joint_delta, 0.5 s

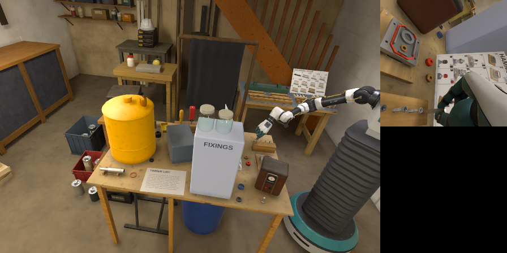R joints -1 54 94 47 -45 -22, 473 -534 115, 19 -33 -92, 93 36 7, 0, tips 15 38 124, 16 55 126, 6 44 63, -10 41 57, -22 41 51. Torso joints 410. Base. Camera 1617 149 1038, -49 -65 -57, -82 57 5

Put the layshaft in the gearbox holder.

R488540530514494537500t501512496i502488495m500501499r500502499l500500500 B500500500
